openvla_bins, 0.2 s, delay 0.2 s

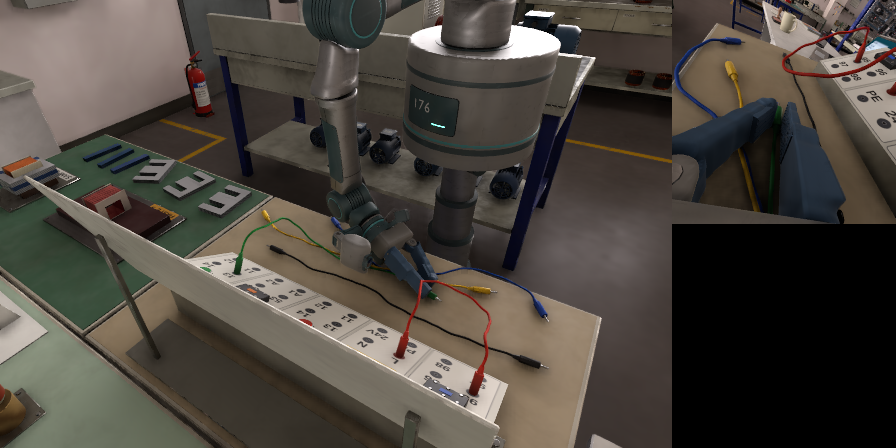R 173 125 813, 58 71 -40, -76 31 -57, 11. Camera 1418, -4 -80 -60

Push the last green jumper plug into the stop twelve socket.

123 107 113 144 112 130 0
